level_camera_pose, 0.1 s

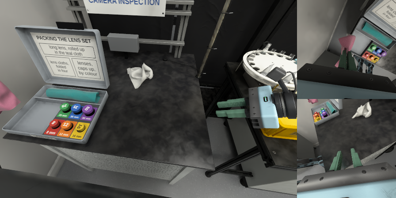R 234 323 229, -71 62 34, 43 0 90, 28. L -571 186 301, 0 100 0, 99 0 13, 4. Base. Head 8 50. Camera 465, 0 77 64, 100 0 0
R559581307429562534543500590028 L357547325500600500599500513004 B500500500 E500500

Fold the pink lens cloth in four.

L351550326500600500599500514000
